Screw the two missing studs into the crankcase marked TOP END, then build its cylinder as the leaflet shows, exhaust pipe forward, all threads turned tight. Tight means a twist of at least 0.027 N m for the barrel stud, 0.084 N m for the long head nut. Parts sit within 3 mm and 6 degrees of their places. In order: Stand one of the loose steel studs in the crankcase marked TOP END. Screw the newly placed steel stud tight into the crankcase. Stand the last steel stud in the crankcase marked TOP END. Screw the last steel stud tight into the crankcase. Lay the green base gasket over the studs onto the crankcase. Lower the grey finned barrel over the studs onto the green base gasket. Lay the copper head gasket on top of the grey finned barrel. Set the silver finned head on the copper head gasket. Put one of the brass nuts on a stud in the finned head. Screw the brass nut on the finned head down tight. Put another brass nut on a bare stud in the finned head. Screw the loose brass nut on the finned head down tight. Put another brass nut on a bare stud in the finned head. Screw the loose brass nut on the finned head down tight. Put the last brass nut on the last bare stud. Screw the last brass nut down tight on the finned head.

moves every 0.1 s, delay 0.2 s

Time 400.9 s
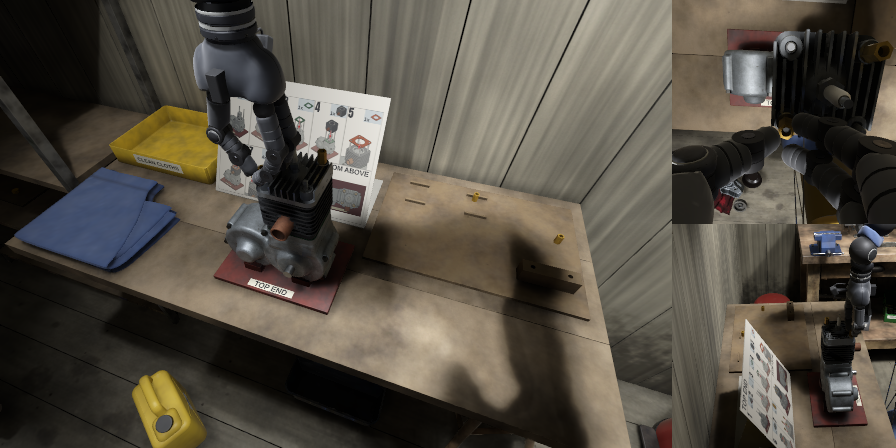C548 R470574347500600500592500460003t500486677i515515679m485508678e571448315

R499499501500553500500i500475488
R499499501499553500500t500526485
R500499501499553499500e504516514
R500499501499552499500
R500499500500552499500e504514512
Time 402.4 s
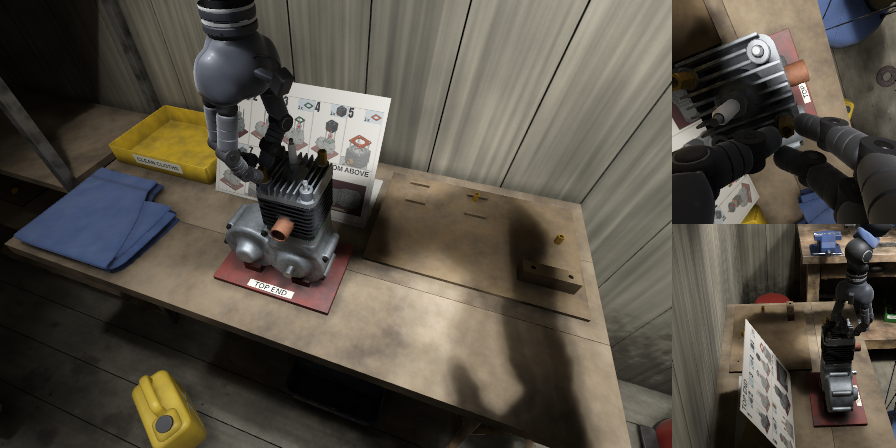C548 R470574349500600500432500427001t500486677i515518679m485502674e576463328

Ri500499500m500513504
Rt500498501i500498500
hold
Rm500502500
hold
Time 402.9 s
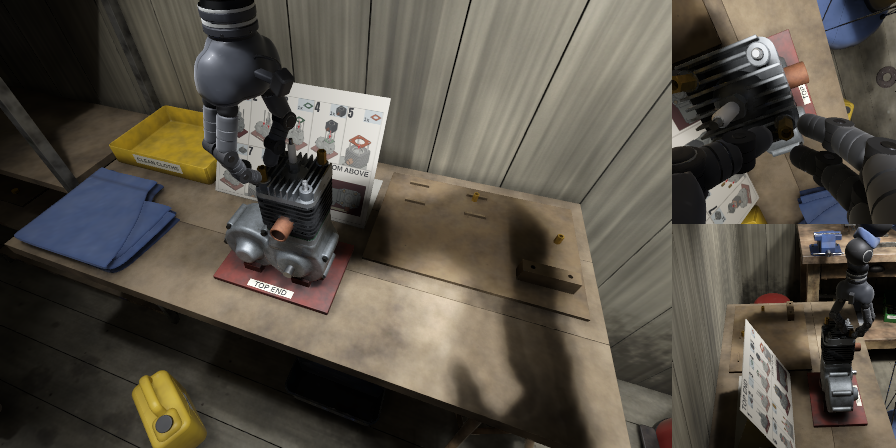C548 R470575349500600500432500427018t500478676i515520678m485517677e576463328

Rm500501500
hold
R498499499500498500500
R498499499500485500500
R497499498500470500500
R497499497500458500500e496490492
R497500496501451500500
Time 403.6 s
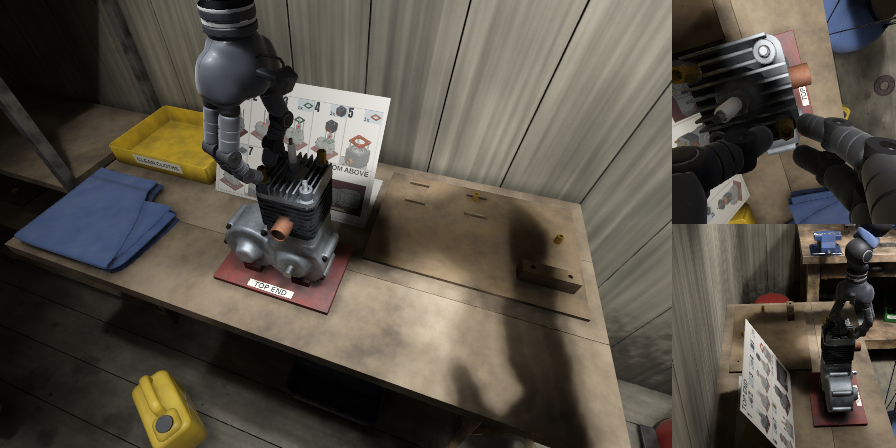C548 R470574349500600500443500418018t500479677i515520678m485519678e576462327

R498499496501449500500e496486488
R498499495501448500500e497487488
R499499496500448500500t500505500i500495500m500496500e497487488
R499499496500448500500e497487488
R500498497500449501500t500505500i500495500m500496500e497486487
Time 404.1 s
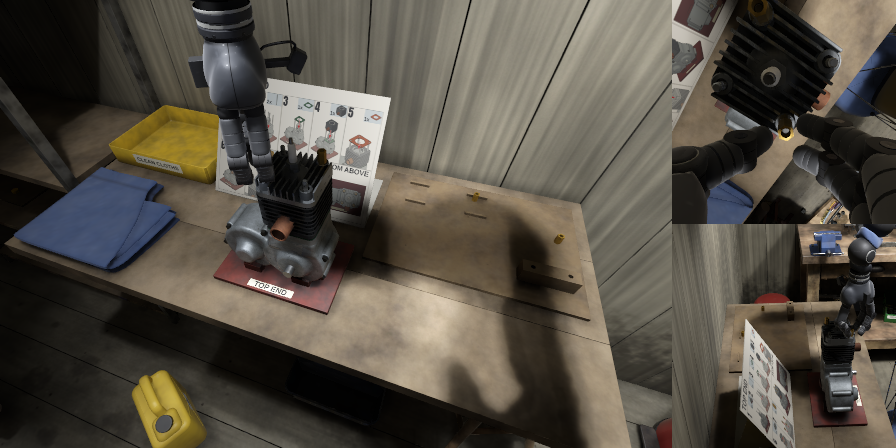C548 R469574348500600500528500404018t500479677i515520678m485519678e573455322

R501499496501449501500t500505500i500495500m500495500
R501499497501450500500t500505500i500499500
R501499497501461500500t500505500m500495500
R499499499500478500500t500500499m500495500
R499499500500504500500m500495500
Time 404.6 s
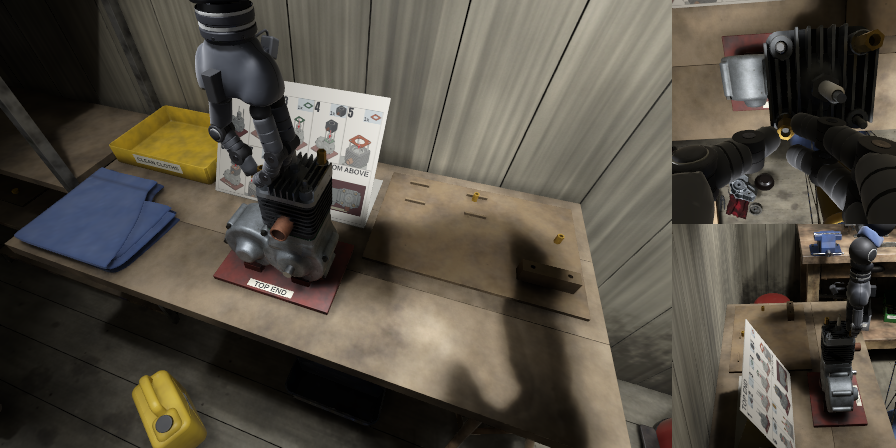C548 R470574346500600500593500463006t500486677i515516679m485513678e571448315

R498499501499527500500t500503499i500497499m500501500e503508508
R497499501499543500500t500513495i500490496m500494497
R497499501500549500500t500523490i500482493m500487493
R497500501500551499500t500529484i500477490m500480490e503515515
R498500501499552499500t500527485m500485492
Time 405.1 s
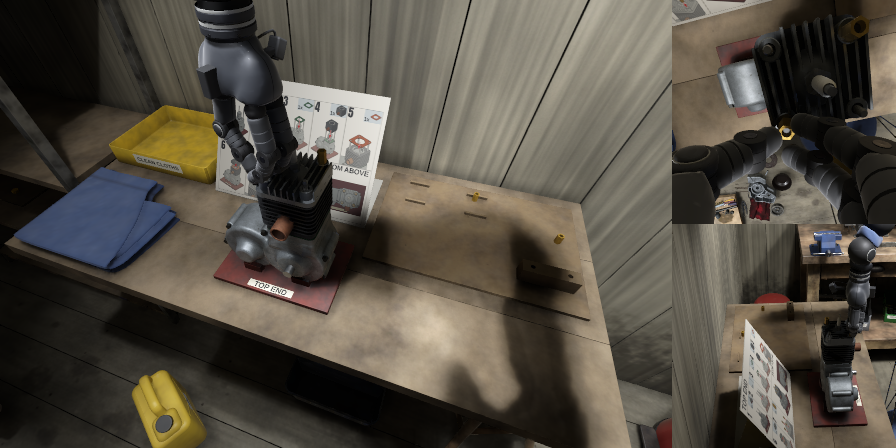C548 R470574347500600500576500435001t500488676i515515678m485508677e572449316

R499500501499552499500i500477489e504515514
R501500502500552500500m500491495
R502500502500553499500t500525486e506515512
R504500502500552499500
R502500501499549499500e505513511
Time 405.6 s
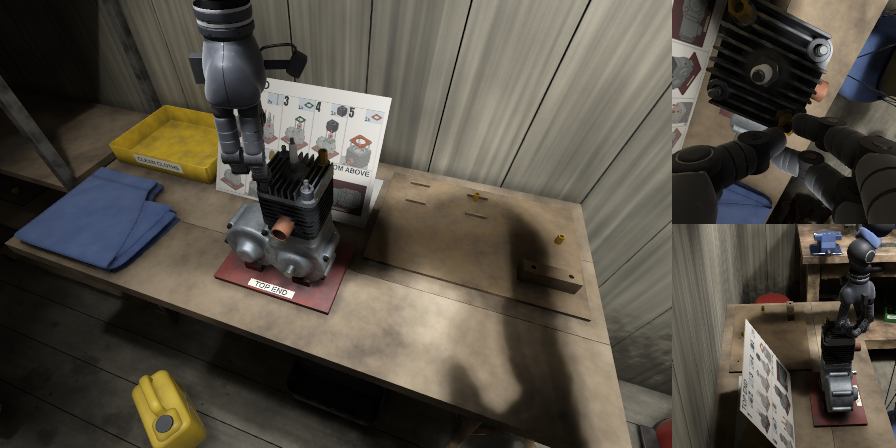C548 R469574348499600500493500400000t500491675i515515678m485500673e575457323

R502500500500538500500
R502500498500525499500t500517492i500482493m500493497
R503500497500512499500t500504498i500495498m500497499
Rt500498500i500501500m500500499
Rt500497500i500503500m500502499
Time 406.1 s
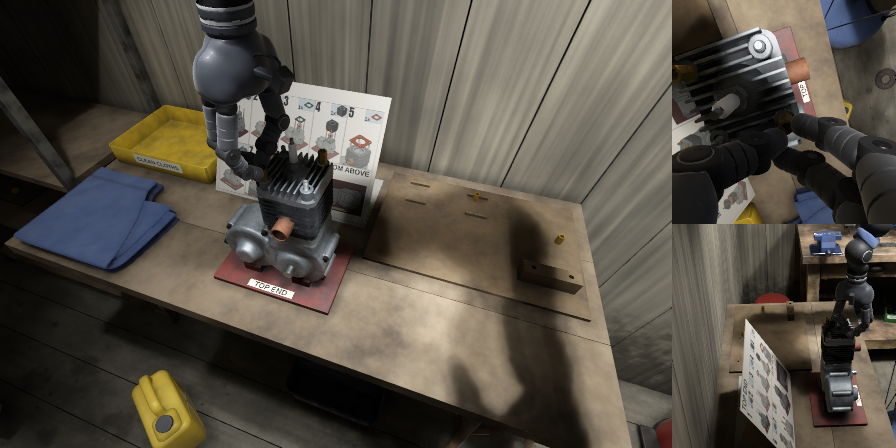C548 R469574350500600500433500426000t500492675i515515678m485501674e576463327

R502500496t500496500i500504500m500503500
Rt500496500i500505500m500506501
Rt500493500i500506500m500513503
Rt500492500i500502500m500513504
Ri500499500m500512504
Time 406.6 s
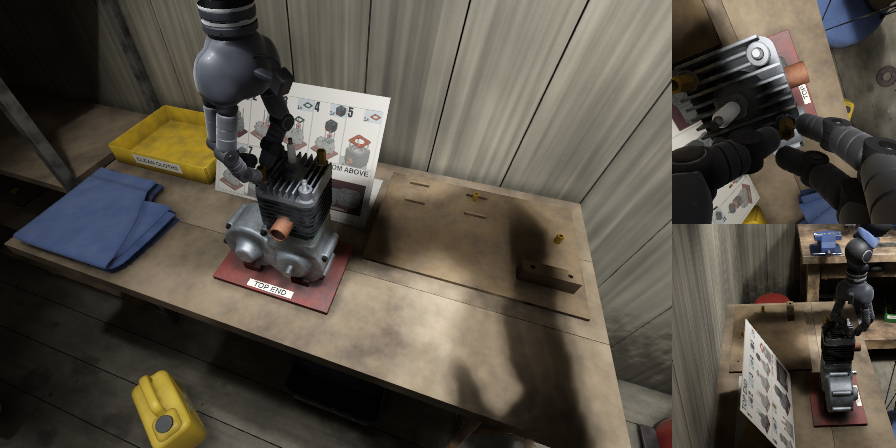C548 R470574349500600500432500427005t500485676i515520678m485505674e576463328

Rt500498501
Ri500498500m500504501
hold
hold
R499499499500497500500m500501500
R498499499500484500500
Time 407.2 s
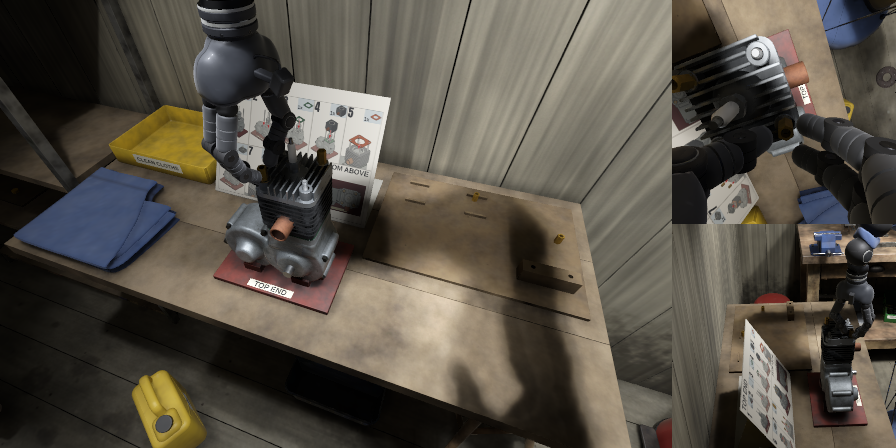C548 R470574349500600500432500427018t500479677i515520678m485519678e576463328

R497499498500468500500
R496499496501457500500e496488491
R497499496501451500500e496486489
R498499496501449500500e496486488
R498499496500448500500e497487489
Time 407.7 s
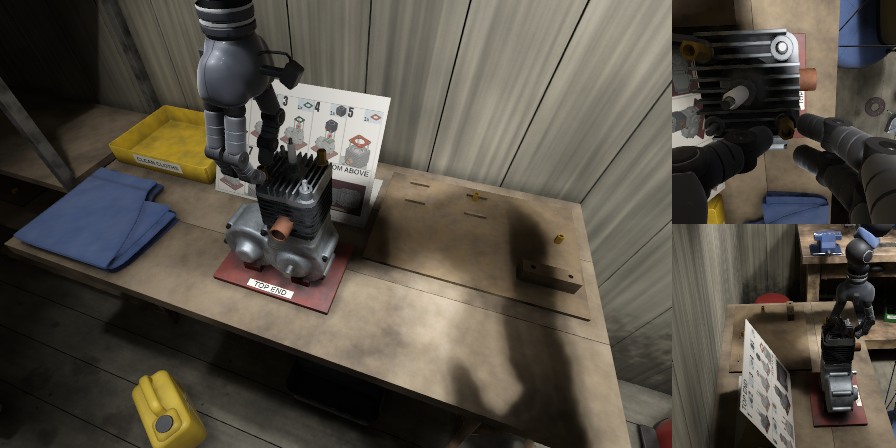C548 R470574349500600500465500406018t500479677i515520678m485519678e575460326

R499499496500448500500t500506500i500495500m500495500e497487488
R500499496500448500500e498487488
R500499496501449500500t500506500i500495500m500495500e498487488
R500498496501448501500t500506500i500494500m500495500e498487487
R501499497500452500500t500501500i500499500m500495500e498488488
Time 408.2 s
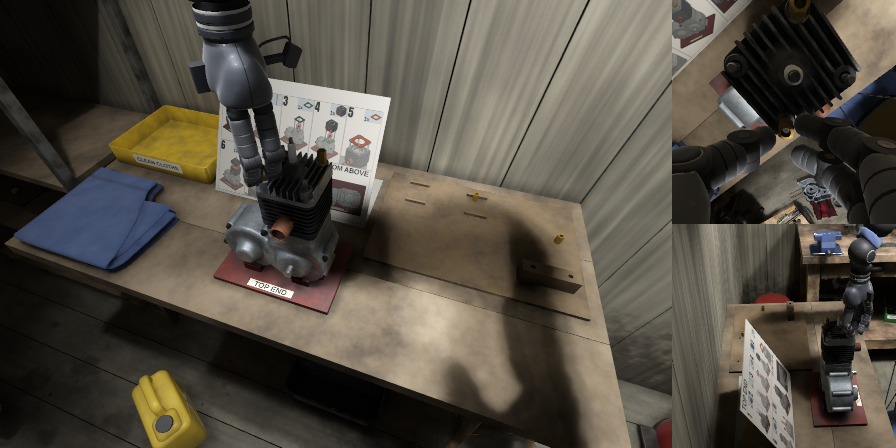C548 R470574347500600500555499416011t500483677i515517678m485517678e572452319

R501499498500463500500m500495500
R500499499500479500500t500499499m500495500
R498499500500506500500t500503499i500496499m500499500
R497499501500530500500t500514494i500488495m500493496
R497500501500544500500t500524489i500480492m500486493e505513513
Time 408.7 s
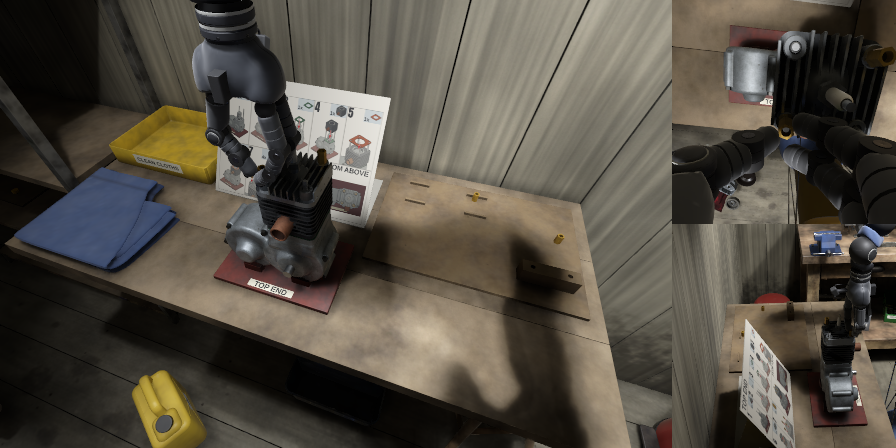C548 R471574346500600500596500473006t500485677i515516679m485510678e571447314

R497499501500550500500t500528485i500476489m500481490
R498499501499552500500m500486493e504514514
R499499502499553500500i500476489
R499499502500553499500
R502500503500553499500e504516513
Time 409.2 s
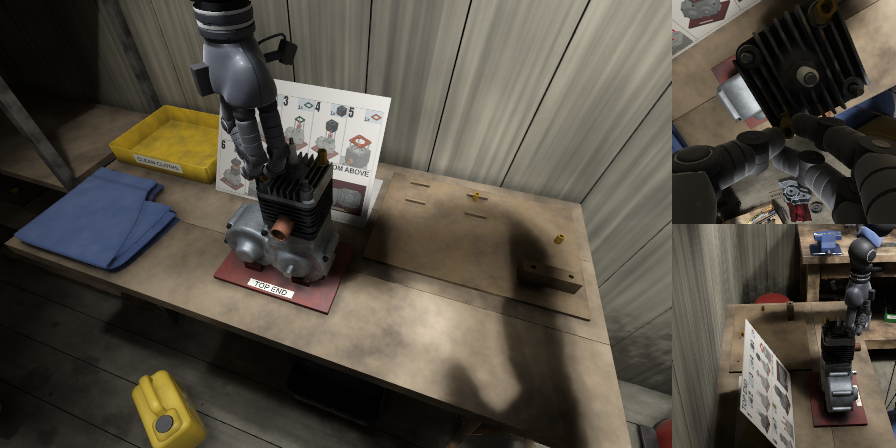C548 R470574347500600500554500416000t500490676i515515678m485500673e573453319

R503500503499553499500t500523487i500475488
R505499503499552500500e506515511
R504500501500549499500e506513510
R504500500500537499500e504510508
R504500499500523499500t500514493i500483493m500493497
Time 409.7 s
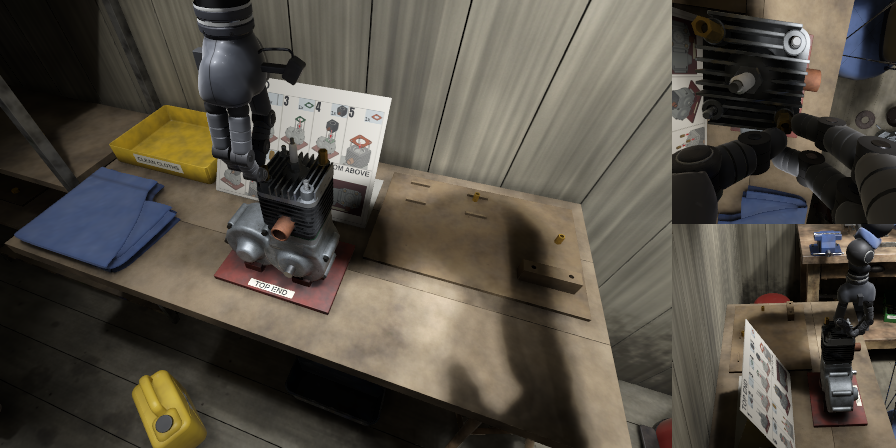C548 R469574349499600499464499407000t500491675i515515678m485500674e576460326

R504500497500511499500t500503499i500497499m500498499
Rt500498501i500502501m500500499
Rt500496500i500504500m500501499
Rt500496500i500505500m500503500
Rt500493500i500506500m500507501
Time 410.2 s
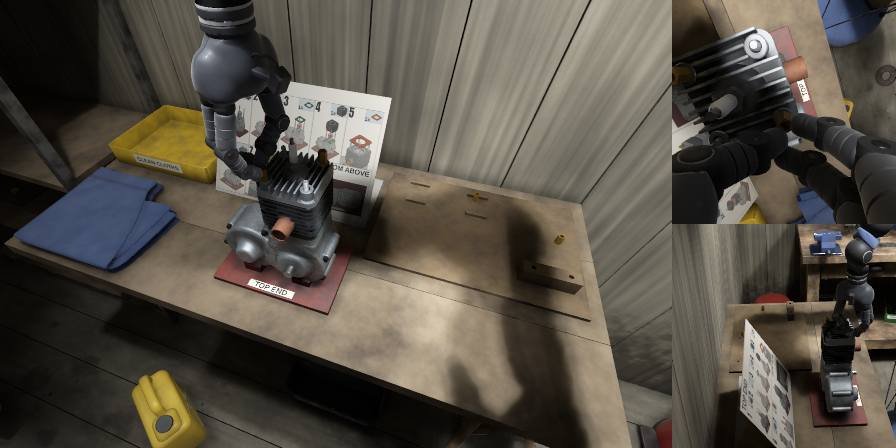C548 R469574350500600500432500427000t500492675i515515678m485502674e576463328

R502499497500500500500t500491501i500506500m500513503
Rt500491501i500502500m500513504
Ri500499500m500510503
Rt500498501m500506502
Rt500501500
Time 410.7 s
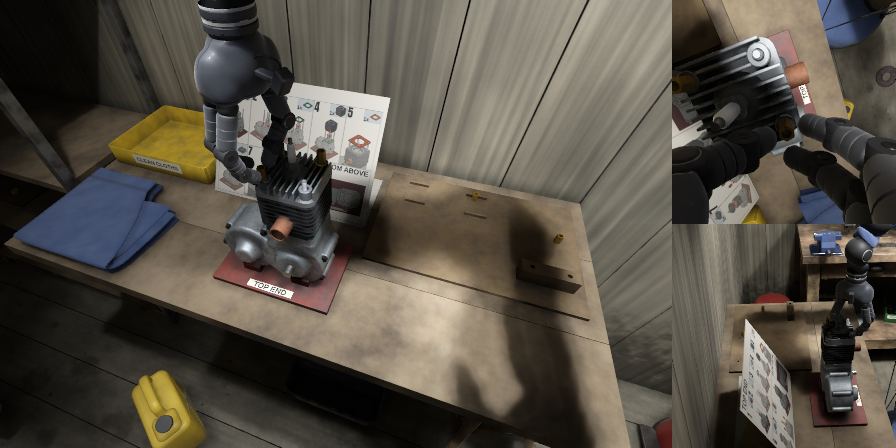C548 R470574349500600500432500427014t500481676i515522678m485513676e576463328

hold
hold
R498499498500484500500m500501500
R497499497500467500500
R496499497501455500500e495488491
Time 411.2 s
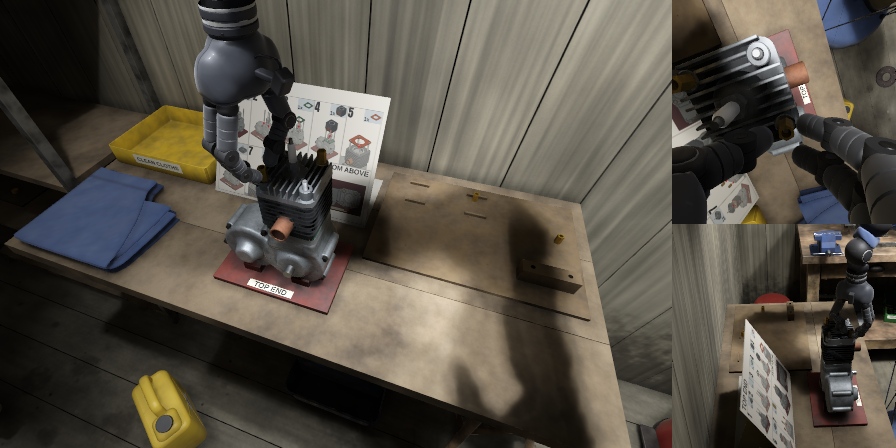C548 R470574349500600500433500425017t500479676i515520679m485518678e576463328

R496499496501450500500e494486489
R498499496501448500500e495486488
R499499495500449500500e497487489
R499499496500448500500t500505500i500494499m500496500e497487488
R499499496501448500500e497487488
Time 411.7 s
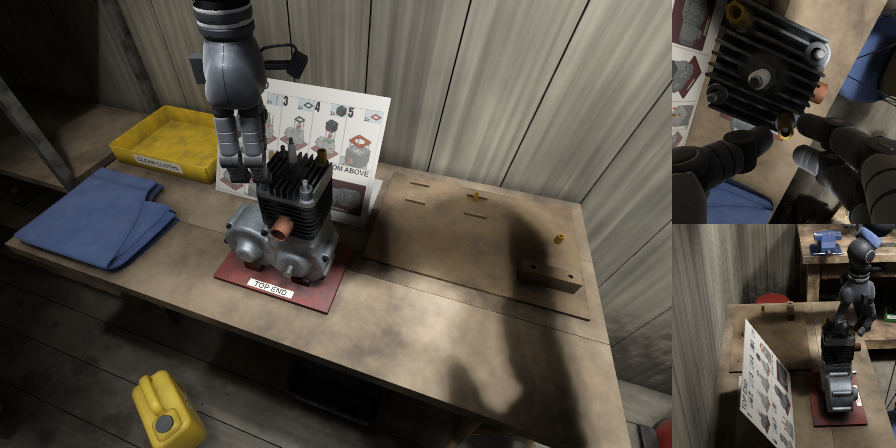C548 R470574348500600500511500401018t500479676i515520679m485519678e574457323

R500499497501449500500i500494500m500496500e497487488
R501499497500448500500t500505500i500500501m500495500
R501499497500451500500t500505500i500501500e498488488
R500499497500462501500m500495500
R500499498500479501500t500499500m500495500
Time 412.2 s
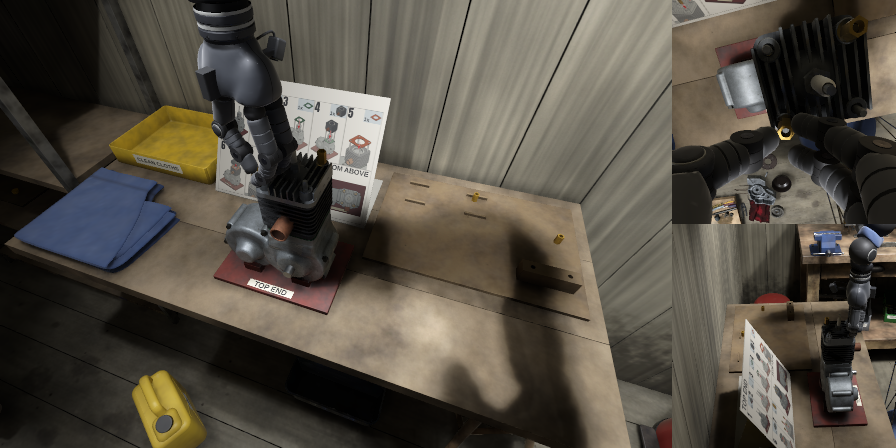C548 R470575347501600500586499449007t500485677i515516679m485514678e571450317

R499499500500506500500m500495500
R498499501500530500500t500502499i500498499m500500499e502508508
R497500501500545500500t500513495i500491497m500494497
R496499501500550500500t500522490i500484494m500487494
R497499502499551499500t500529485i500479491m500481491e502515515
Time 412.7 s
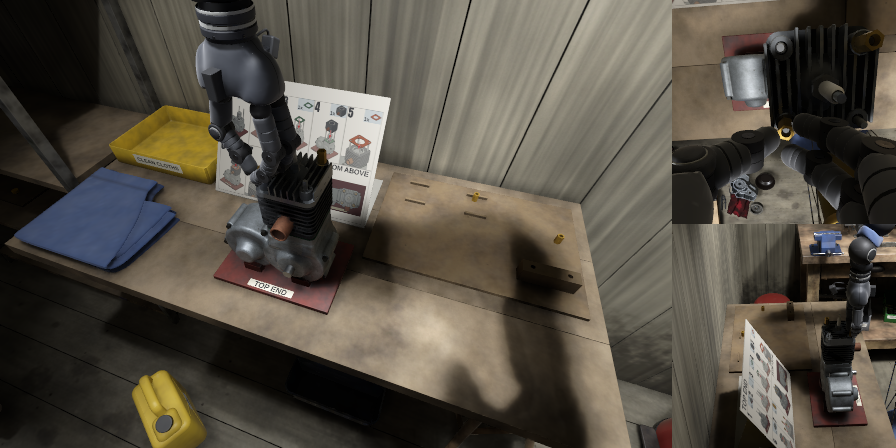C548 R470574347500600500585500448004t500485677i515516678m485509677e572449315

R498499502499552499500t500526485m500485492
R499500501499552499500t500526486i500478490m500489494
R501500502500552500500i500476489e505515513
R502500502500553500500
R503499501500553499500
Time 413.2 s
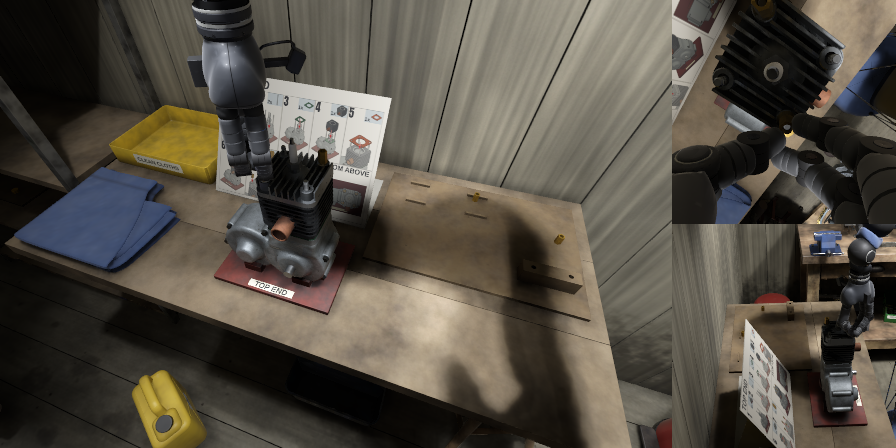C548 R469574348500600499511499401000t500490675i515515678m485500673e574456322

R502500500499548499500e504514511
R502500499499537499500
R502500498500523499500t500515493i500484494m500493497
R503500497500511500500t500503499i500497499m500498499
Rt500498500i500502500m500501500
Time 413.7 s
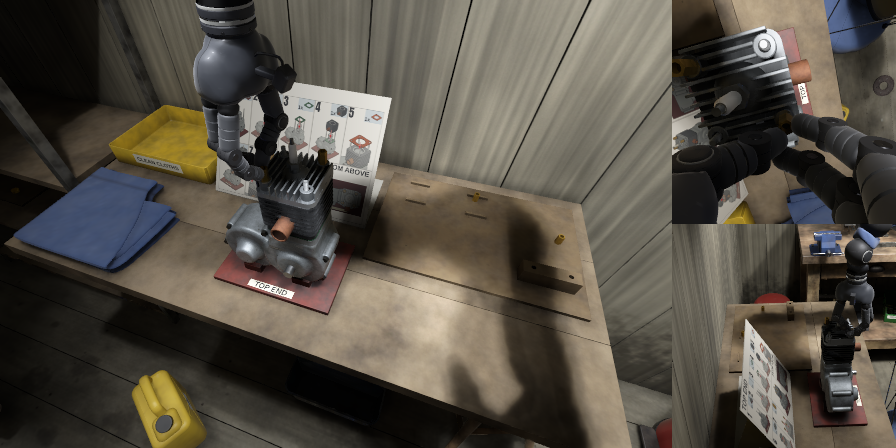C548 R470574350500600500436500423000t500492675i515515678m485500674e576462327

Rt500497500i500503500m500502500
Rt500496500i500504500m500503500
Rt500495500i500505500m500508501
Rt500493500i500506500m500513502
Rt500492500i500502500m500513503
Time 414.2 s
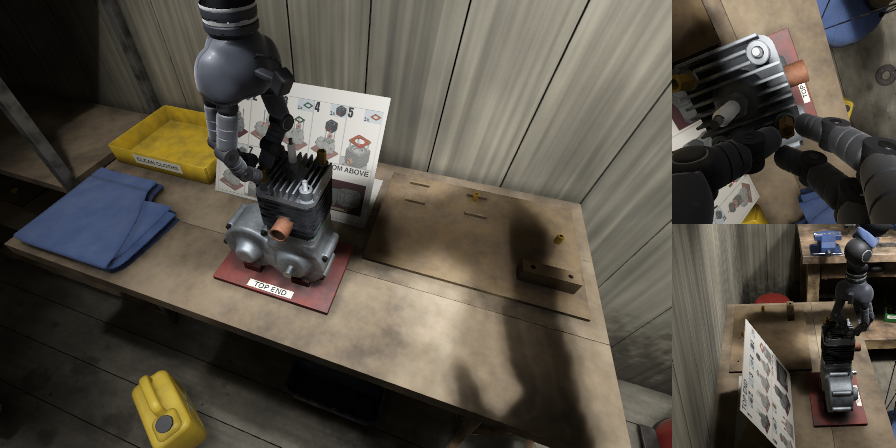C548 R470574349499600500432500427002t500486676i515519678m485503674e577464328

Rt500495500i500498500m500510503
Ri500497500m500506502
Rm500504501
hold
R498499499
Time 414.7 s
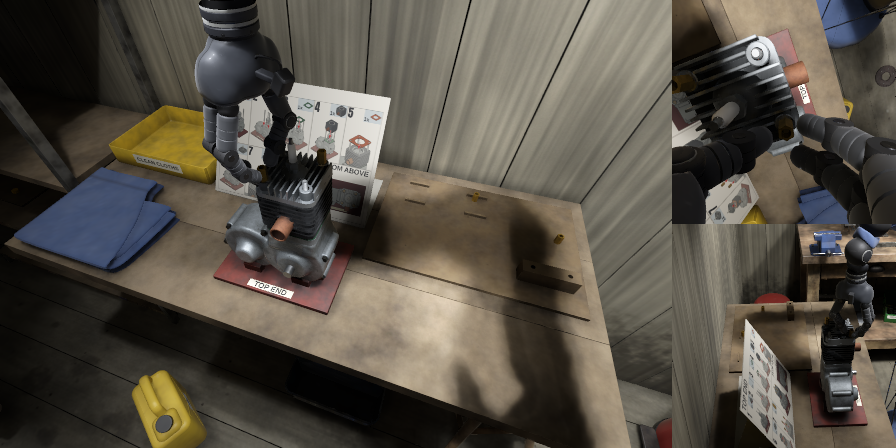C548 R470574349500600500432500427018t500478676i515520678m485518678e577464328

hold
hold
R498499498500484499500
R497499497500466500500e495491493
R497499497501455500500
R497499496501451500500
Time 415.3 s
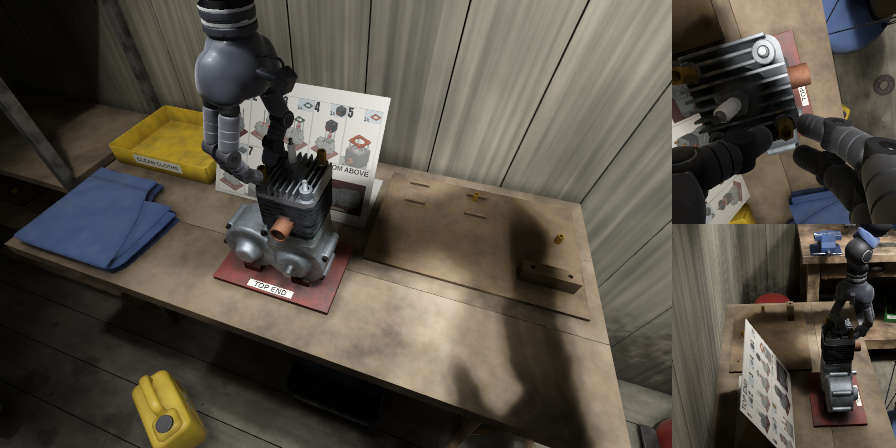C548 R470574349500600499443500417018t500478676i515520678m485519678e576463328

R498499496501449500500e496487489
R498499496500449500500e496486488
R499499496500448500500t500504500i500495500m500496500e497486488
R499499496501448501500e498487488
R500499496501449501500m500496500e498487488
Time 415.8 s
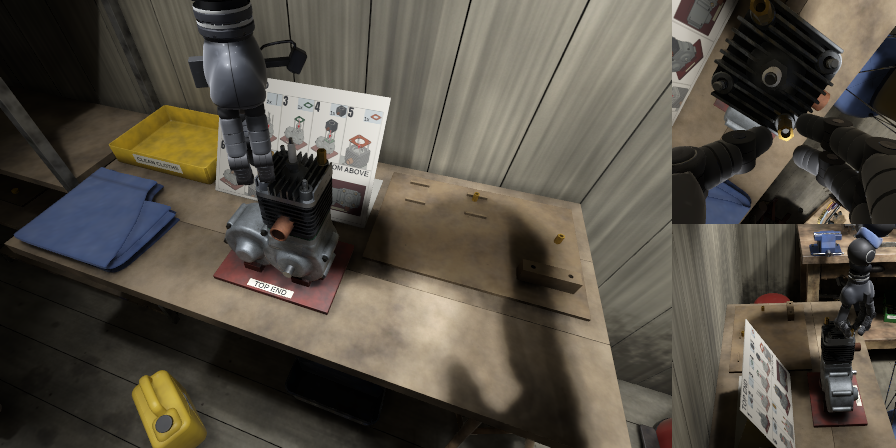C548 R469574348500600500529499404018t500478676i515520678m485519678e573455322

R501498496501448500500t500504500i500500499m500496500e497488487
R501499497500451500500t500504501i500501500m500496501e497488488
R500499498500463500500i500501500m500496500
R500499499500479500500t500504500m500495500
R499499500500506500500t500505500m500494500
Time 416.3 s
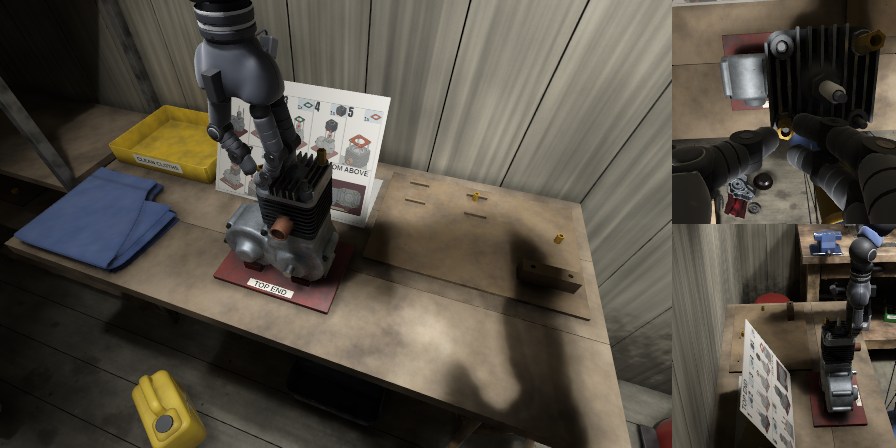C548 R470574346500600500593500463008t500485677i515517678m485513678e571448315

R497499501500530500500t500506497i500496498m500496498
R497500501500544500500t500515493i500489496m500491495
R497500501500549500500t500522488i500482493m500485492e504514514
R498499501499552500500t500525485i500479491m500484491
R499499501499552499500t500524486
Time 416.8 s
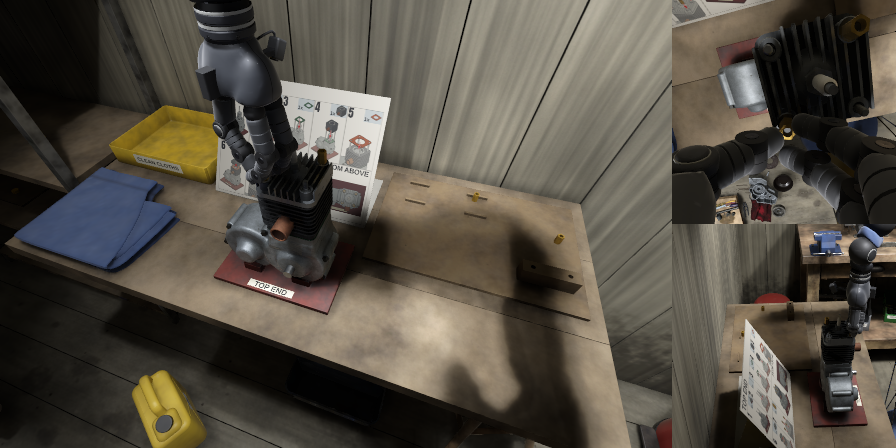C548 R470575347500600500575500434000t500489676i515515677m485505675e572450317

R500499502500553499500i500478491m500489495e504515513
R502499503500553499500t500523487
R503499503500553500500e506514511
R504499503499553500500
R504499501499548499500t500522488i500478490
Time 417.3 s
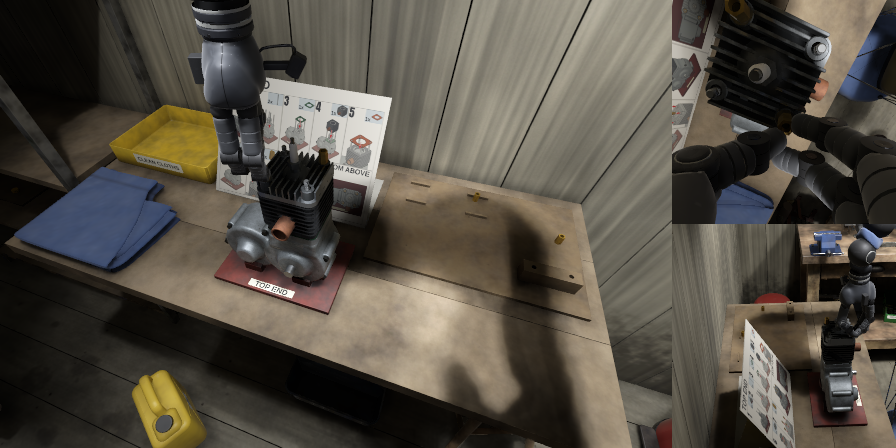C548 R469574348500600500491500400000t500491674i515515677m485500674e575458324

R503500500500537499500e503510508
R503500498500523499500t500514493i500485494m500493496
R503500497500511499500t500502499i500497499m500498499
Rt500498501i500502501m500501500
Rt500497500i500504500m500502500
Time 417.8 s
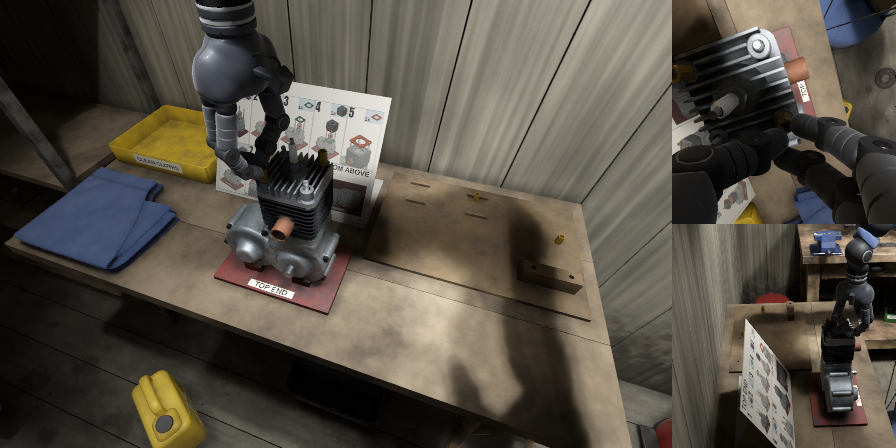C548 R469574350499600500433500426000t500492674i515514677m485501674e577463328

Rt500496500i500505500m500503500
Rt500494500i500506500m500507501
Rt500492500i500505500m500513502
Rt500491501i500501500m500513503
Ri500498500m500510503
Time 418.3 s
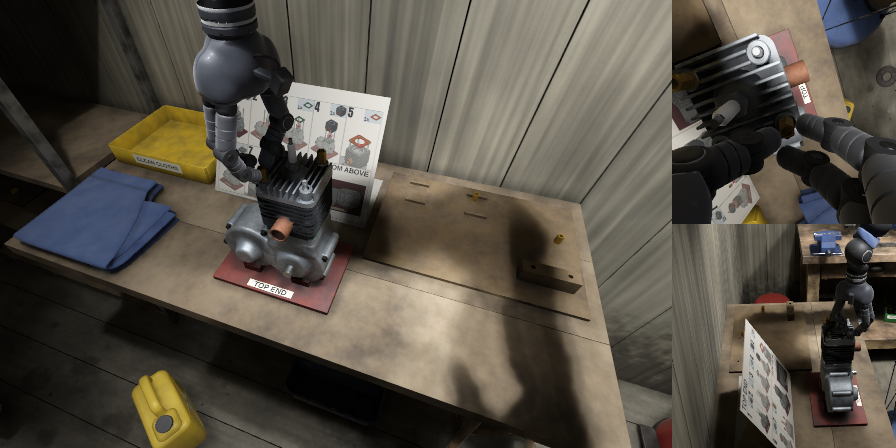C548 R470574349500600500432500427005t500485675i515521678m485506675e576463328

Rt500497501m500506502
Rt500500501
R499499499
Rm500502500
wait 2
R498499498500484500500
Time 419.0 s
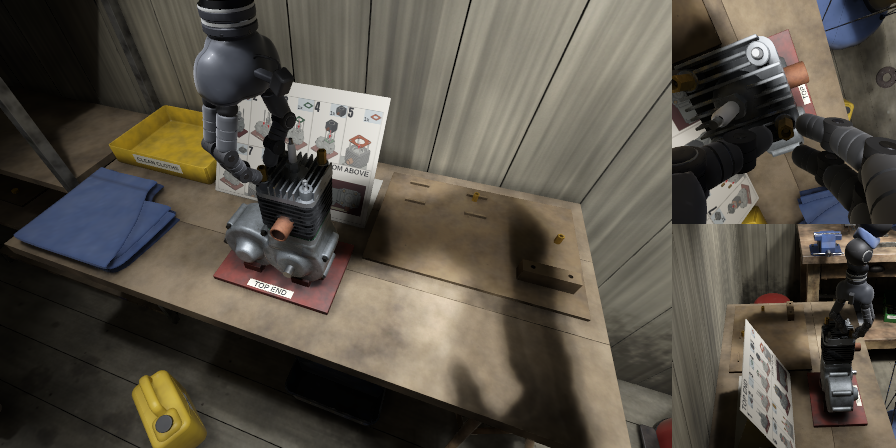C548 R470574349500600500432500427018t500479677i515519678m485519678e576463328

R497499497500467500500e498492494
R497499497501455500500
R497499496501450500500e496487489
R498499496500449500500e497487489
R498499496500448500500e497487489
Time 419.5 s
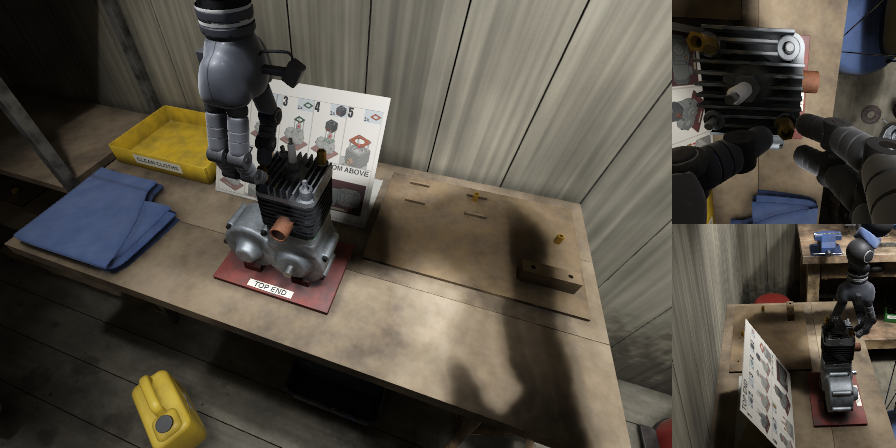C548 R470574349500600500474500403018t500479677i515519678m485520678e575460326

R499499496500449501500t500505500i500495500m500496500e497487489
R499499496501448501500
R500498496501448501500t500505500
R501499496501448500500t500505500i500501500m500496500
R501499497501451500500t500505500i500501500m500496500e495487486
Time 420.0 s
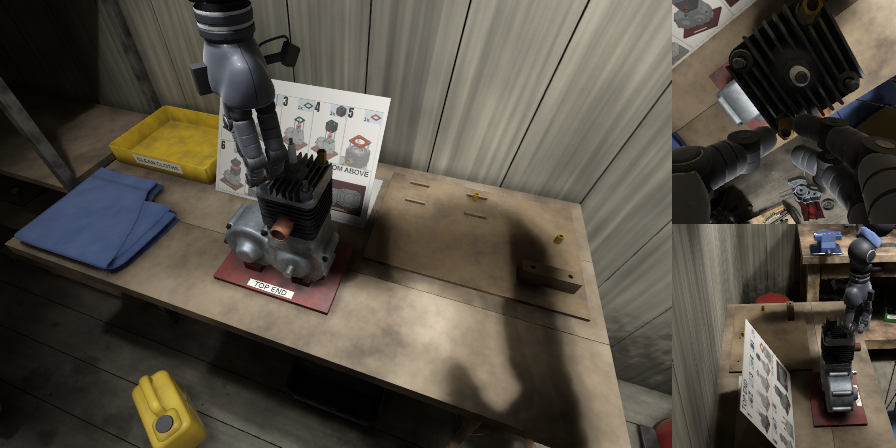C548 R470575347500600500562500421011t500483677i515516678m485517678e573453319

R500499498500463500500t500505500i500501500m500496500
R500499498500480500500t500499500m500496500
R499499500500507500500t500499500m500496501
R498499501500530500500m500496500
R497499502500544500500m500495500e504513514
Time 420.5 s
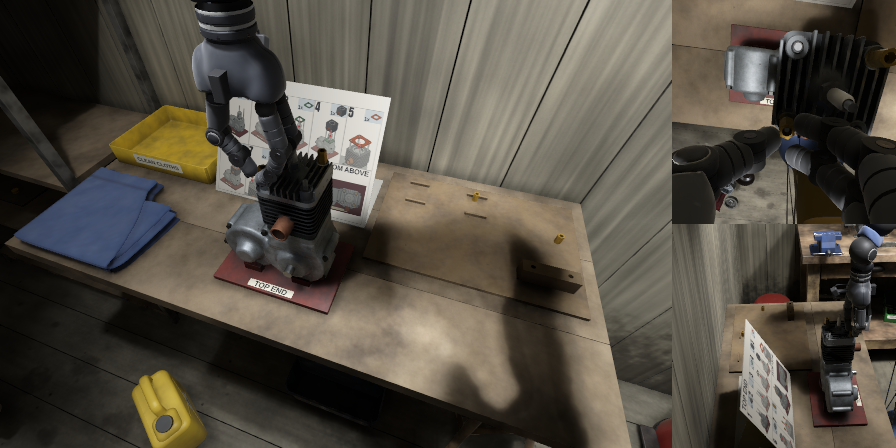C548 R471574346500600500596500472006t500486677i515517678m485512678e571447314

R496500501499550500500t500508497i500494498m500496498
R497500501499553500500t500519491i500486494m500489494e503515515
R498500502499553499500t500527485i500479491m500483490
R499499502500552499500t500527485i500479491m500484492
R500499502500553499500i500478491e504515513
